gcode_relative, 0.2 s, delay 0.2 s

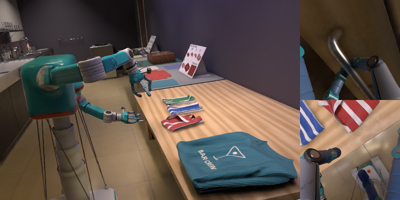R 492 -247 995, 37 6 -93, -92 -13 -37, 43, tips 0 -28 123, 93 0 111, 0 28 123, -95 0 110. L 481 202 694, 98 0 -20, 20 27 94, 0, tips 0 6 120, 94 0 110, 0 -4 119, -95 0 110. Base. Camera 323 -1601 1357, 13 95 -29, 98 -17 -11

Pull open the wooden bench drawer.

T1 G91 G1 X0.0 Y0.0 Z0.0 A0.0 B0.0 C0.0 S43.3
T2 G91 G1 X0.0 Y0.0 Z0.0 A0.0 B0.0 C0.0 S2.9
T2 M100 (middle) 0.0 2.1 0.0
